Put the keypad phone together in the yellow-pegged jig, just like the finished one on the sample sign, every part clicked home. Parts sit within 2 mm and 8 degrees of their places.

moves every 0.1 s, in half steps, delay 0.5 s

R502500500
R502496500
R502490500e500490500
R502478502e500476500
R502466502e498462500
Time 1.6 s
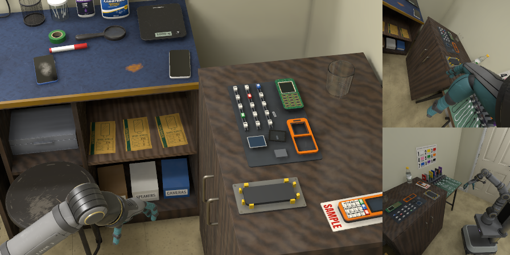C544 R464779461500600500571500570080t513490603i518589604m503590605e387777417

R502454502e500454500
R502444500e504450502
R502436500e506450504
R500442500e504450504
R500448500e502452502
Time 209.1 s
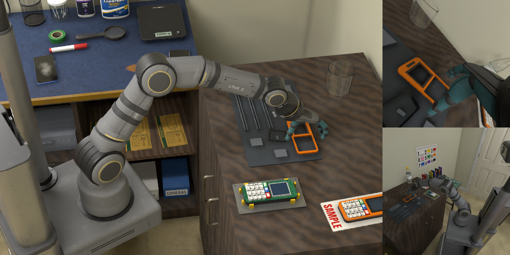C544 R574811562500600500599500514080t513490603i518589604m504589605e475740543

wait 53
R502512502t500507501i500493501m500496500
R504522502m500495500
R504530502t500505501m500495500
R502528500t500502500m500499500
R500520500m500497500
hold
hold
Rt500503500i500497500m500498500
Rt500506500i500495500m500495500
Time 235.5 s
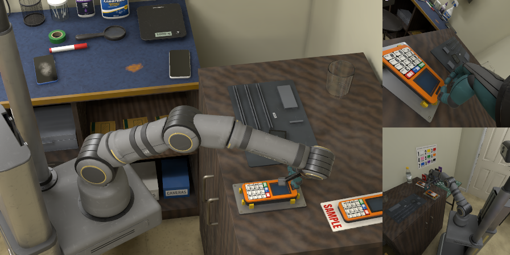C544 R560812519500600500486500599001t515529590i515550592m505537562e492753510

hold
R500500502
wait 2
R499486514t499494500i499506500
R498474532t499489501i499511500
R497472568500498500500e490478535
R495482599e489476547
R492492621500496500500t500497499
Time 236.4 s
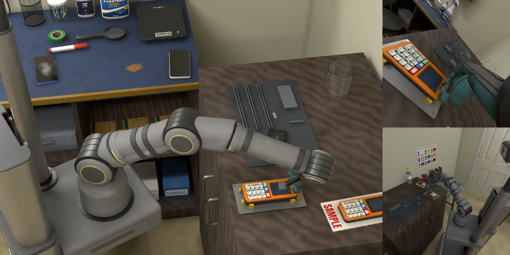C544 R561813519500600500486500599001t515529590i515550592m505537562e492754510

R493498627
R493498629502496500500
R493498631502496500500
R493498631
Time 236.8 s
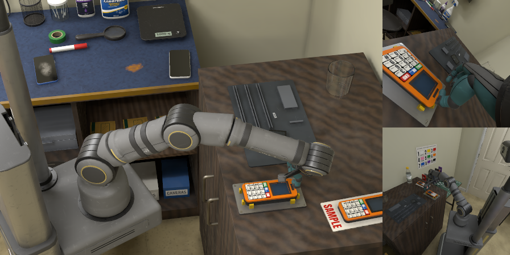C544 R560810526500600500486500599016t514520591i514560592m505537562e491751515

R493500631500496500500
R493500631500496500500
R493504629500496500500
R493514623
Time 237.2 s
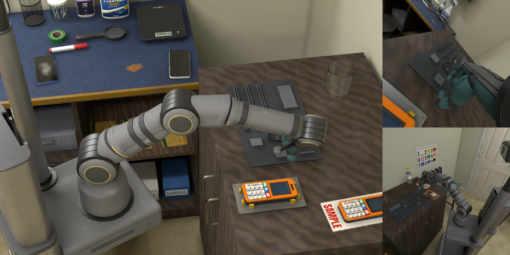C544 R559809549500600500483500599018t514518590i514561592m505537562e490749524

R494526609502496498500
R497538572
R499542536
R501532510
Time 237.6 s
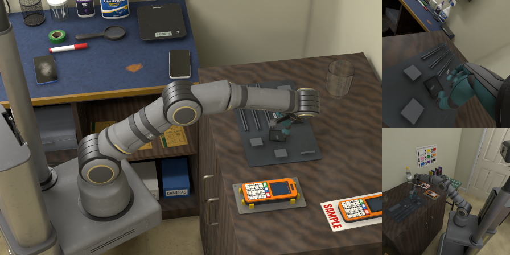C544 R558809570499600500481500598018t514518590i514561592m505537562e490751530

R500516502500500500500
hold
hold
hold
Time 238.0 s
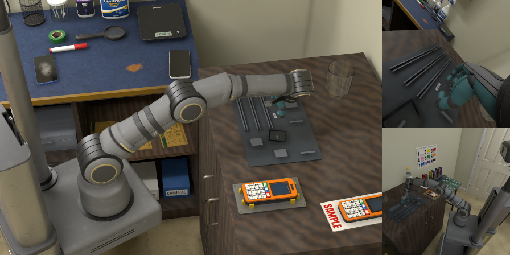C544 R556813590500600500479500598018t514518590i514561592m505537562e492757539

hold
hold
R500498498
hold
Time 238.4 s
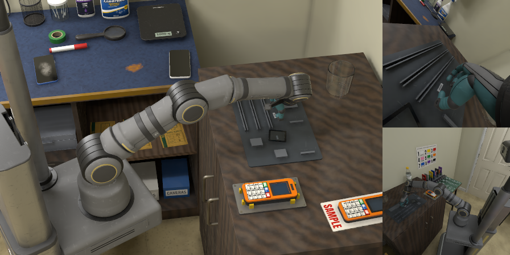C544 R556817591500600500479500598018t514518590i514561592m505537562e493759540

hold
R500508500504500500500
R498516502506500502500
R498520502
R498518500
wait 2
R500500500
Rt500502500i500497499
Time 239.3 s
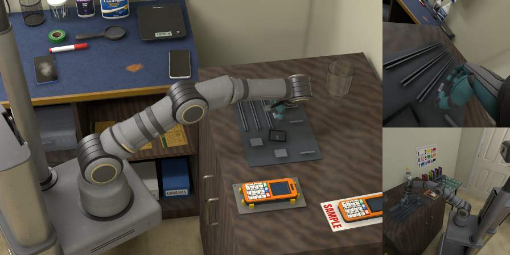C544 R556819592500600502479498598018t514518590i514561592m505537562e493759539

Rt501508500i501491500
Rt500507501i500495500
Rt499502499i500498499m500500499
Rt499498500i500498500m499500500
Rt499496500i500499500
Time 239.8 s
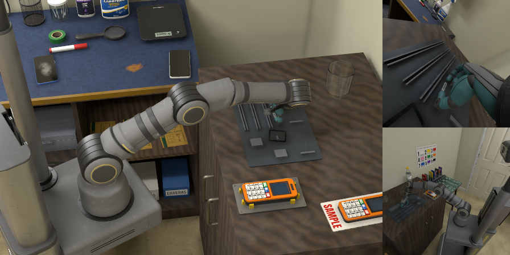C544 R556821592499600503479497598018t514518590i514561592m505537562e493759539

Rt500500499i500496499m500500499
Rt500501500i500498500m500500501
Rt501504500i501496500
Rt501501500i500500501m500500501
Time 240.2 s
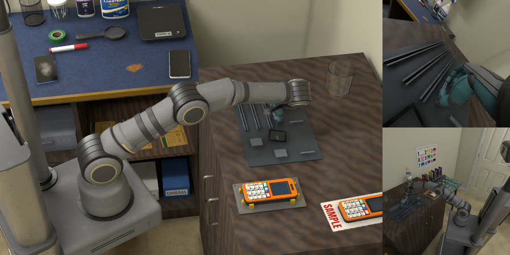C544 R556821592499600503479497598010t514523590i515555591m505537562e493759539

Rt500502499i500498499m500500499
Rt500502499m500500497
Rt500503499i500496498
R500498500m500500497
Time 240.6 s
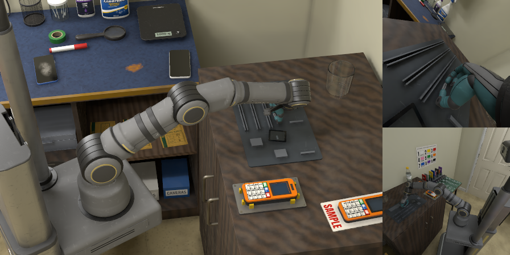C544 R556821592499600503479497598010t514522590i515553591m505536562e493759539

R500496500m500500497
Ri501496498
hold
Rm500501498
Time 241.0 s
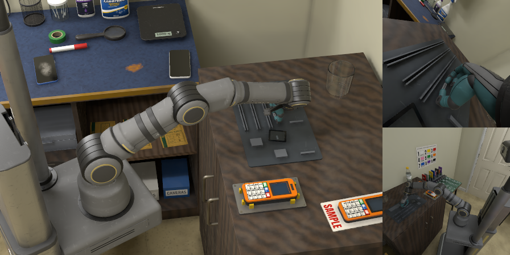C544 R556821592499600503479497598009t514523590i515553592m505536560e493759539

hold
hold
R502482498
R502466496
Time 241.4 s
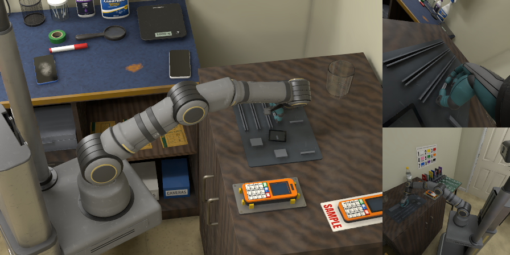C544 R556821592499600503479497598009t514523591i515553592m505536557e493759539

R502446476500502500500
R503440452
R504448419500502500500
R505468395500504500500
R506486381e487470457
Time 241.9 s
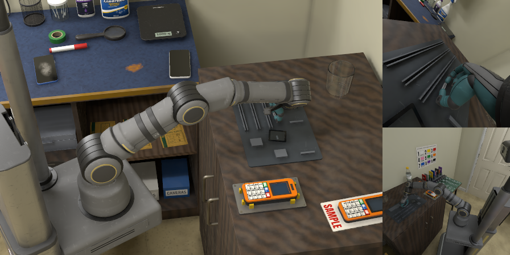C544 R556820592499600503479497598009t514523591i515553592m505538556e493759539

R507494377500504500500
R507498377
R507500377500502502500
R507500377500504502500
